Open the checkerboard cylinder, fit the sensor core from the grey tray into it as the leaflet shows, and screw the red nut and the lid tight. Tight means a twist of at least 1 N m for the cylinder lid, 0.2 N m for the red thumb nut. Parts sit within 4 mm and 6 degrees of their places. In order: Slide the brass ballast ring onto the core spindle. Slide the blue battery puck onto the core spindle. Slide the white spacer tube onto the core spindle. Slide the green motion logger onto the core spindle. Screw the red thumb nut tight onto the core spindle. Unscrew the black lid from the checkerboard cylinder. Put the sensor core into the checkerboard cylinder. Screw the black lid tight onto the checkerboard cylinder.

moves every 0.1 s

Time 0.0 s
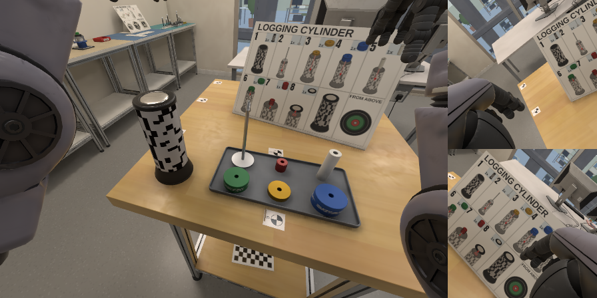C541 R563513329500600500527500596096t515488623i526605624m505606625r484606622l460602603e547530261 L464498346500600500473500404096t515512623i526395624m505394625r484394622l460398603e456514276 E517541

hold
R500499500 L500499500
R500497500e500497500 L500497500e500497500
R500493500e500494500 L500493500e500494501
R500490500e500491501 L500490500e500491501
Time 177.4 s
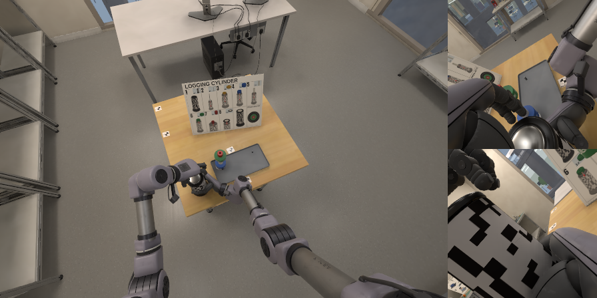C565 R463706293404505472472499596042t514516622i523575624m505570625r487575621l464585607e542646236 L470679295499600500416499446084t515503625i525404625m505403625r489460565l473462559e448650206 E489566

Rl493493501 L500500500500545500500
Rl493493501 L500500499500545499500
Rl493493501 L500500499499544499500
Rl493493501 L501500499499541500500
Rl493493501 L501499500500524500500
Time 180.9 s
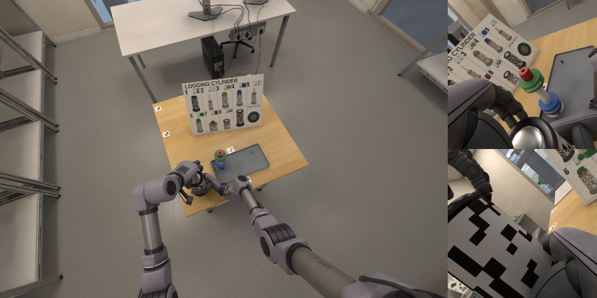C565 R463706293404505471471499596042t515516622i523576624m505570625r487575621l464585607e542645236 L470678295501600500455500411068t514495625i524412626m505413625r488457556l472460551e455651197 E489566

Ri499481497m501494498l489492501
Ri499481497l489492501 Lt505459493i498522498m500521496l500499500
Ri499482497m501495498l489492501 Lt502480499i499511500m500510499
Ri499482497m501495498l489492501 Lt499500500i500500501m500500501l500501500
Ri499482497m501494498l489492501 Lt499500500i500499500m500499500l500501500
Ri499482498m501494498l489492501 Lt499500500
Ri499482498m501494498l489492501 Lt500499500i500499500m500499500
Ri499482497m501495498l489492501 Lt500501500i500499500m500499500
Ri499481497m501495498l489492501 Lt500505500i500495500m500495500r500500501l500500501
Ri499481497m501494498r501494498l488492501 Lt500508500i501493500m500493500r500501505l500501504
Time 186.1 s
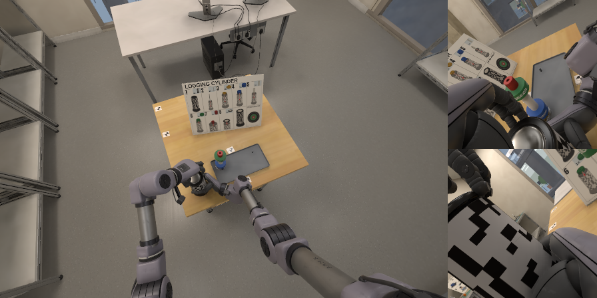C565 R463706293404505471471499596041t515516622i523575624m505570624r487575621l464584607e542645236 L470678295500600499439499421067t515495625i524413626m505412625r488458556l472461551e450650203 E489566

Ri500482497m501494497r502493498l489492501 L500499499500473500500
Ri500482497m501494497r502493498l489492501 L500496500501484500500r500499500l500499499
Ri500482497m501494498r502493498l489492501 L501493500
Ri500482497m501494498r502493498l489492501 L500494500
Ri500482497m501494498r502494499l489492501
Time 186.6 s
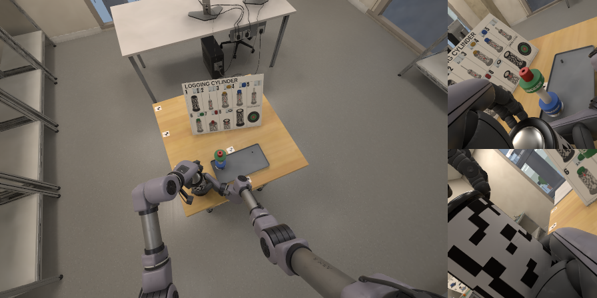C565 R463705293404505471471499596041t515516622i523575623m505570624r487575621l464584607e541646236 L470677295500600500456500410067t515494625i524413626m505412625r488457556l472460550e455651198 E489566

Ri500482498m501494498r502494499l489492501
Ri500482498m501494498r502493498l489492501
Ri500482497m501494498r502493498l489492501
Ri500481497m501494498r502493498l489492501 L501499500
Ri500481497m501494498r502493498l489492501 L501502500
Ri500482497m501494498r502493498l489492501 L500502500
Ri500482497m501494498r502493498l489492501
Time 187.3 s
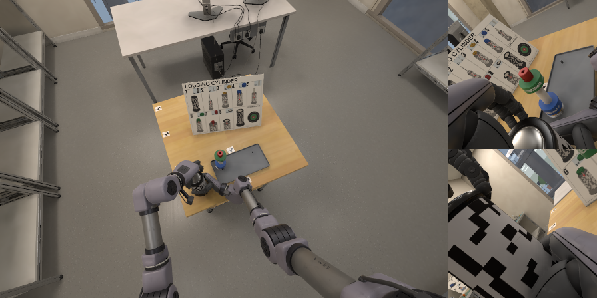C565 R463706293404505472471499596041t515516622i523575624m505570624r487575621l464584607e542646236 L470678295500600500455500411067t515495625i524413626m505412625r488457556l472460550e456651198 E489566

Ri500482497m501494498r502493498l489492501
Ri500482498m501494498r502493498l489492501 L500501499
Ri500482498m501494498r502493498l489492501 Lt503470496i499515499m500516497
Ri500482498m501494498r502493498l489492501 Lt501491500i500504500m500505500
Rt500536491i500481497m501494498r502493498l489492501 Lt500501500i500499500m500499500
Ri500481497m501494498r502493498l489492501
Ri500481497m501494498r502493498l489492501 Li500499500m500499500
Ri500482497m501494498r502493498l489492501 Lt500500501i500499500m500499500
Ri500482497m501494498r502493498l489492501 Lt500502500i500497500m500497500
Ri500482497m501494498r502493498l489492501 Lt500507500i501492500m500492500r500501503l500501503
Ri500482498m501494498r502493498l489492501 Lt500506499m500494500r500502506l501502505
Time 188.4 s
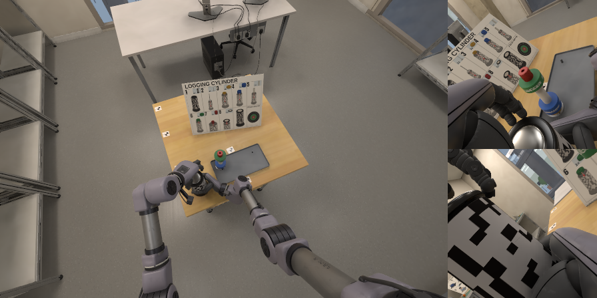C565 R463706293404505472472499596041t515516622i523575623m505570624r487575621l464584607e542646236 L470678295500600500455500410082t515502625i525405626m505405626r488458558l472461552e455651197 E489566

Ri500482498m501494498r502493498l489492501 Lt500503500i500497500r500503507l501503506
Ri500482498m501494498r502493498l489491501 L500500500499504500500r500502506l500501505
Ri500481497m501494498r502493498l489491501 L500500500499521500500t500499500l500500504
Ri500481497m501494498r502493498l489491501 L500500500500536500500r500500502
Ri500481497m501494498r502493498l489491501 L499500500500543500500
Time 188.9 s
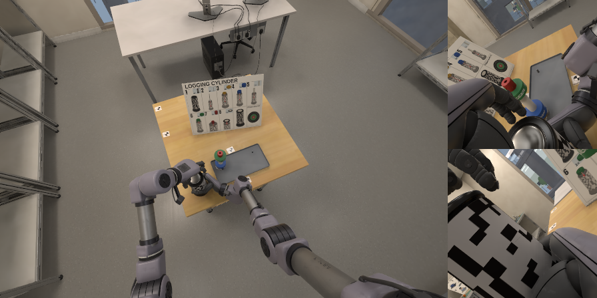C565 R463706293404505472472499596041t514516622i523575624m505570624r487575621l464584607e542646236 L470678295499600500426499433084t515502625i525404626m505404626r489460565l473462559e450650203 E489566

Ri500482497m501494498r502493498l489492501 L500500499500545499500r500500501l500500501
Ri500482497m501494498r502493498l489491501 L500499499500544499500
Ri500482497m501494498r502493498l489491501 L500500500500544500500
Ri500482498m501494498r502493498l489491501 L500500500500545500500
Ri500482498m501494498r502493498l489491501 L501499500499540499500
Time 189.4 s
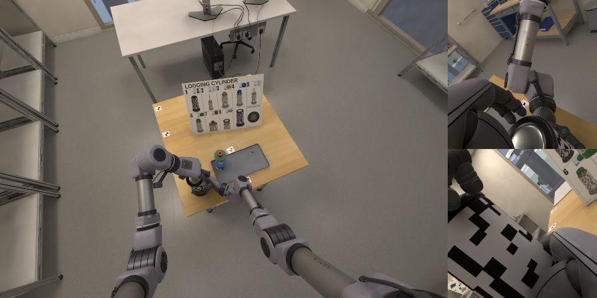C565 R463706293404505472472499596041t514516622i523576624m505570624r487575621l464584607e542646236 L470678295500600501401500510084t515502625i525404626m505404626r489460566l473462560e446645222 E489566

Ri500482498m501494498r502493498l489491501 L501499499499524500500
Ri500481497m501494498r502493499l489491501
Ri500481497m501494498r502493499l489492501
Ri500481497m501494498r502493498l489491501
Ri500482497m501494498r502493498l489491501 Lt500499500i500501500m500502500
Ri500482497m501494498r502493498l489491501 Lt500496500i500504500m500505500
Ri500482497m501494498r502493498l489491501
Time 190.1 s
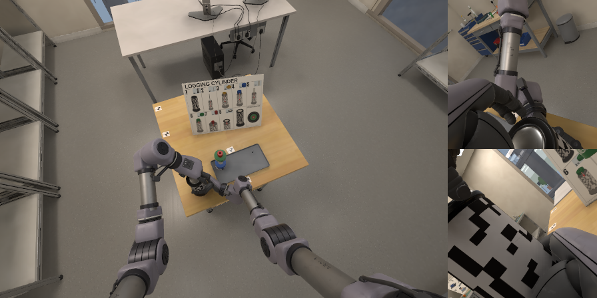C565 R463706293404505472472499596041t514516622i523575623m505570624r487575621l464584607e542646236 L470678295500600500403500524081t515501625i525405626m505406626r489460566l473462560e447643228 E489566

Ri500482498m501494498r502493498l489491501 Lt500496500i500504500m500505500
Ri500482498m501494498r502493498l489491501 Lt500496500i500504500m500505500
Ri500482498m501494498r502493498l489491501 Lt500496500i500504500m500505500
Ri500481497m501494498r502493498l489491501 Lt500501500i500504500m500500499
Ri500481497m501494498r502493498l489491501 Li500504500
Ri500481497m501494498r502493498l489491501 Lt500491500i500503500m500504499
Ri500481497m501494498r502493498l489491501 Lt501474499i499511500m500513499r500499498l500500498
Ri500482497m501494498r502493498l489491501 Lt502459494i499518499m500520497r500500497
Ri500482497m501494498r502493498l489491501 Lt503457492i498521498m500521496l500500497
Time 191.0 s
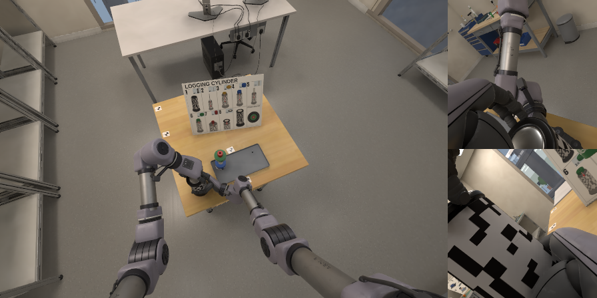C565 R463706293404505472472499596041t514516622i523575624m505570624r487575621l464584607e542646236 L470678295499600500403500524068t515495625i524412626m505412625r489460564l473462558e447643228 E489566

Ri500482498m501494498r502493498l489491501 L500500500500498500500t503457491i498522498m500522496r500500497
Ri500482498m501494498r502493498l489491501 L500500500500488500500r500500497l500500498
Ri500482498m501494498r502493498l489491501 L500500500500478500500l500500498
Ri500481497m501494498r502493498l489491501 L500500500500474500500r500500497l500500498
Ri500481497m501494498r502493498l489491501 L500500500500474500500
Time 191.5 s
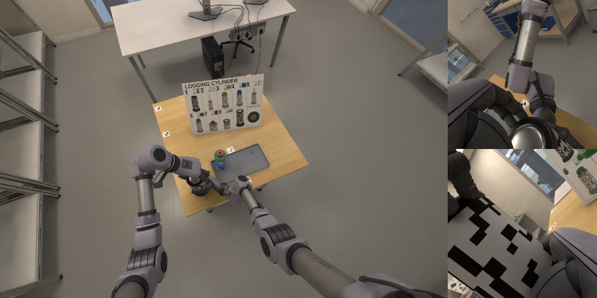C565 R463705293404505471471499596041t514516622i523576624m505570624r487575621l464584607e542645236 L470678295499600500400499496067t514494625i524413626m505412625r489460560l473462555e446646221 E489566

Ri500481497m501494498r502493498l489491501 L500500500500474500500m500523496r500499497l500499498
Ri500481497m501494498r502493498l489491501 L500499500501476499500
Ri500481497m501494498r502493498l489491501 L500497500501486499500
Ri500482497m501494498r502493498l489491501 L500495500500496500500r500499499l500499498
Ri500482497m501494498r502493498l489491501 L500496500
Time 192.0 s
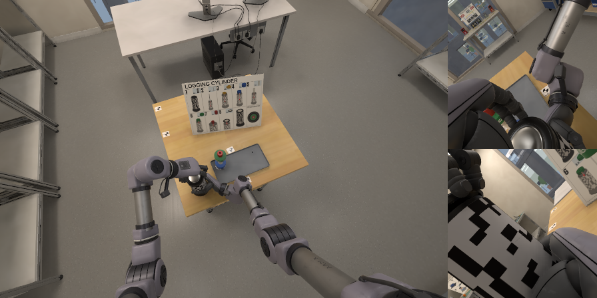C565 R463706293404505472471499596041t514516622i523575624m505570624r487575621l464584607e542646236 L470677295500600500407500464067t514494625i524413626m505412625r488459557l473461553e445648214 E489566

Ri500482498m501494498r502493498l489491501
Ri500482498m501494498r502493498l489491501 Lt504458492r500499499l500499499
Ri500482498m501494498r502493498l489491501
R501503498t500525495i500487498m501496498r501495499l496496501 L499498500
R500501499t500507500i500496500m500499500r500499500l498498501 L494492504500497500500
R499499500t500499500i500500499m500501500r500501500l500501500 L487487509500494500500
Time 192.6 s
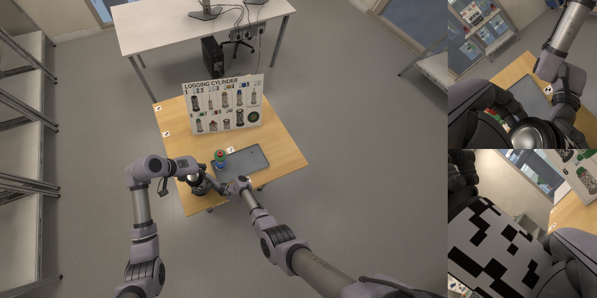C565 R463705293404505472472500596044t514514622i523577624m505571624r487576621l464586607e542646235 L468674296500600500408500462067t514494625i524413626m505412625r488457556l472460551e444648215 E489566

Ri500501500 L477490515500489500500
R499499500t500501500m500501500r500501500 L470495520500485500500
Rt500501500i500500501l500501500 L466497523500484500500
Rt500498500i500502501m500503500r500503500l499502500 L469498521500485500500
Rt500494501i501507501m500511500r499509500l500502501 L483499512500491500500
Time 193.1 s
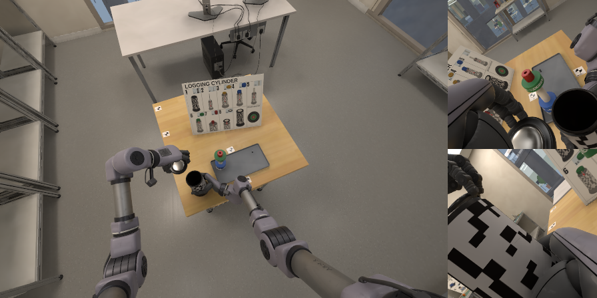C565 R463705293404505472472500596050t514512622i524581624m505574625r486578621l463588607e541646234 L452671307500600499420500439067t514494625i524413626m505412625r488457556l472460551e432644219 E489566

Rt501489501i501512501m500517500r499512500l499504501 L496500503t505458492
Rt501485501i501516500m500517500r499512500l499505501
Rt501483500i501512500m500514500r499511500l499507498 L500500500501500501500
Rt500489500i501509500m500511500r499510500l499506497
Rt500493500i500505501m500510500r499509500l498508495
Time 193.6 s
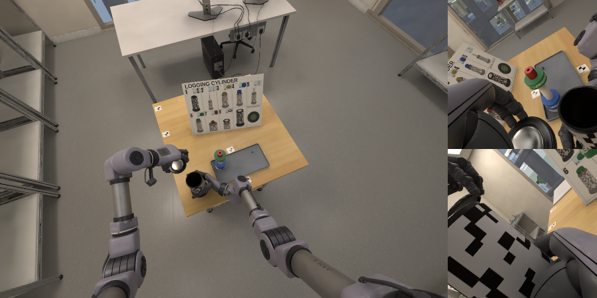C565 R463705293404505472472500596092t515491623i525600625m505597625r485597621l462595607e541646234 L452671307500600500421500439067t516494625i524413626m505412625r488457556l472460551e431644219 E489566

Rt500496499i500504500m500511500r499507500
Ri500505499r499506500l498508496
Rt501498499r500506500l499504498
Rt500499500
hold
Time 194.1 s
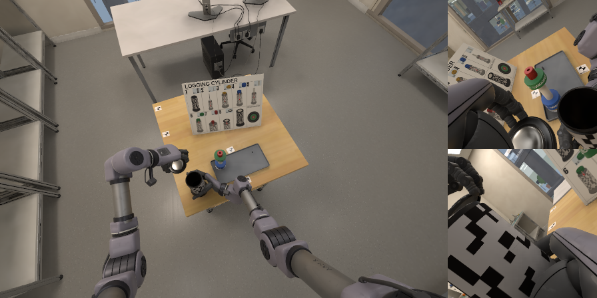C565 R463705293404505472472500596096t515487623i526606624m505606625r484606621l460602603e541646234 L452671307500600500421500439067t516494625i524413626m505412625r488457556l472460551e431644219 E489566

hold
hold
hold
R516498502500505500500t500501500
R533496504500511500500
R544493500500513500500
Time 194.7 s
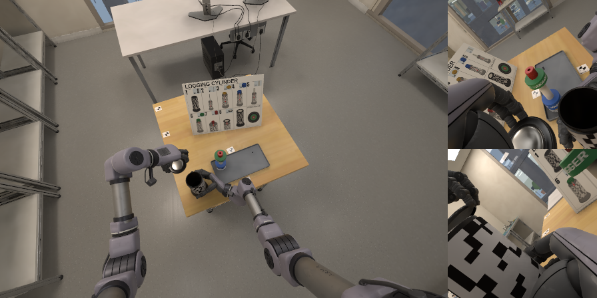C566 R469707295403506478478500597096t515488623i526606624m505606625r484607621l460602603e546651228 L451674307500600500422500437067t516494625i524413626m505412625r488457556l472460551e432647219 E489566

R545486499500513500500
R546480497500510498500
R544475495501506495500
R538471494503501490500
R532469493503495486500
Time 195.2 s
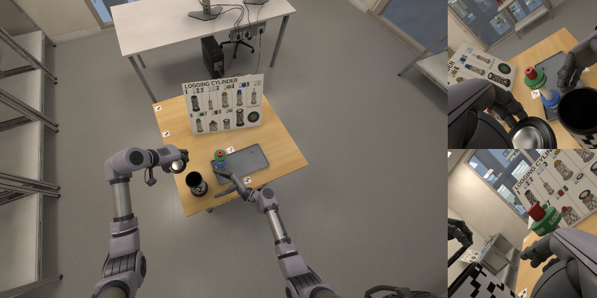C565 R494693293402516493493499600096t515488623i526606624m505606625r484607621l460602603e558650201 L452671307500600500421500439067t516494625i524413626m505412625r488457556l472460551e431644219 E489566

R528469494503492485500 Lt503458491
R527470494503492485500
R527471494503491485500
R525472495503491485500
R524476498505490485500
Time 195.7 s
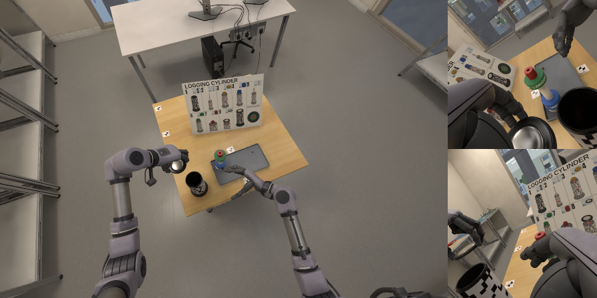C565 R509678289412544481478498597096t515488623i526606624m505606625r484607621l460602603e567648194 L452671307500600500421500439067t515494625i524413626m505412625r488457556l472460551e431644219 E489566

R524480501506489486500
R523484505507489488500 L500500500
R522487508508488489500
R521491511509487490500
R519494512509488490500
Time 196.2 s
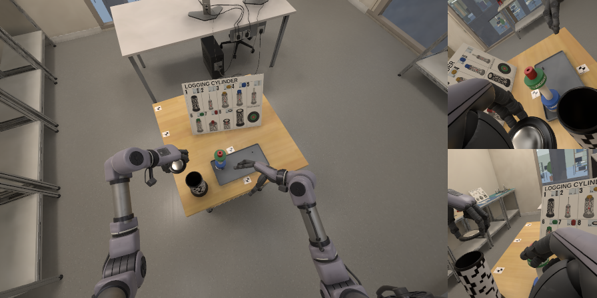C565 R522671291431566471456493590096t515488623i526606624m505606625r484607621l460602603e583647203 L452671307500600500421500439067t515494625i524413626m505412625r488457556l472460551e431644219 E489566

R519496513509488491500
R518497514509487492500
R518498514510487491500
R518498514510487491500
R518498513510488492500
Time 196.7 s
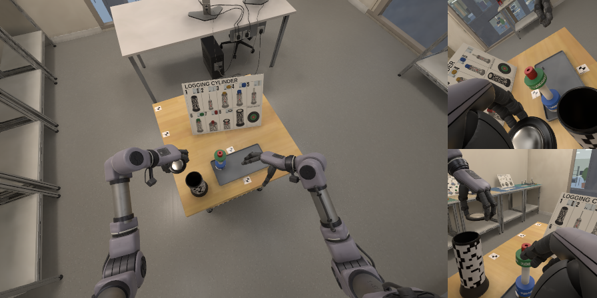C565 R533670298451582471434487574096t515488623i526606624m505606625r484607621l460602603e592645217 L452671307500600500421500439067t515494625i524413626m505412625r488457556l472460551e431644219 E489566

R518497514510488492500 Lt502458492
R517498514510487491500
R517498514510487491500
R518498513509488491500
R518498512509488491500
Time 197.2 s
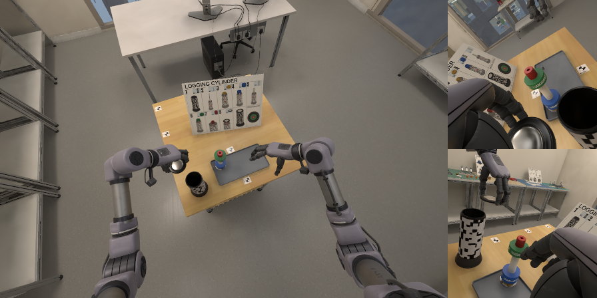C565 R544669306472593478417487554096t515488623i526606624m505606625r484607621l460602603e596642228 L452671307500600500421500439067t514494625i524413626m505412625r488457556l472460551e431644219 E489566

R518498513510487492500
R518498514510487492500
R518499513510487491500
R518499512510488491500
R518498513510488491500
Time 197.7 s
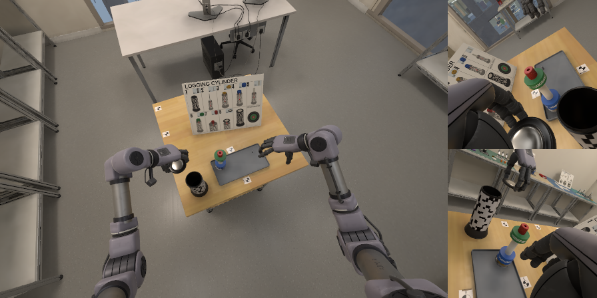C565 R555668314491599492405494530096t515488623i526606624m505606625r484607621l460602603e597639235 L452671307500600500421500439067t514494625i524413626m505412625r488457556l472460551e431644219 E489566

R517498512509488492500
R510499507505493495500
R503500501501498498500 Lt505458491m500523495
hold
hold
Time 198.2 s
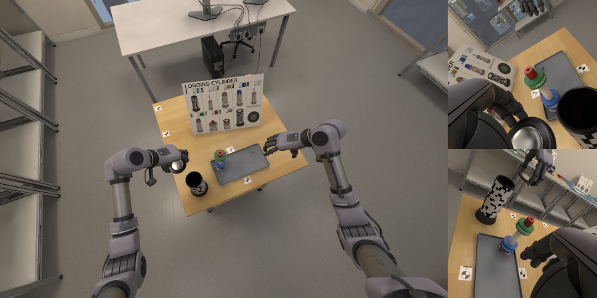C565 R560668317500600500402500519096t515488623i526606624m505606625r484607621l460602603e597638238 L452671307500600500421500439067t515494625i524413626m505412625r488457556l472460551e431644219 E489566

hold
hold
Rr501490502l501498501
Rr503462496l505476507
Rr505438470l511447495
Rr504448450l512440467
